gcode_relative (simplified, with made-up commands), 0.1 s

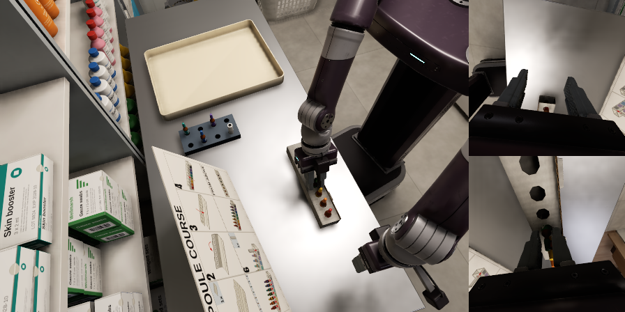R 484 160 57, 8 34 -94, -97 23 -1, 21. L 512 391 122, 0 1 -100, 97 -24 0, 62. Base. Camera 772 361 794, -16 -46 -87, -87 48 -9

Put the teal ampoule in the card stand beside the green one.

T1 G91 G1 X1.0 Y-7.5 Z16.4
